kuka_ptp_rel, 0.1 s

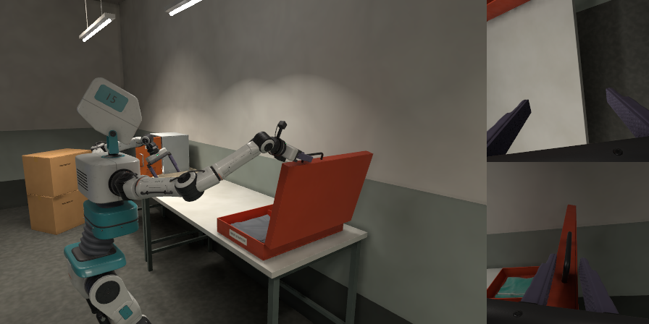R joints 111 72 -75 52 -78 54 -12, 631 -648 1295, 95 2 -30, -6 -97 -25, 38. L joints 108 72 -89 116 -85 77 -48, 480 277 1061, 41 -22 -89, -91 2 -42, 126. Torso joints 356. Base. Camera -379 -1441 1512, 64 75 -19, 76 -65 1

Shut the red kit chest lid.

R: GRIP(17.7)
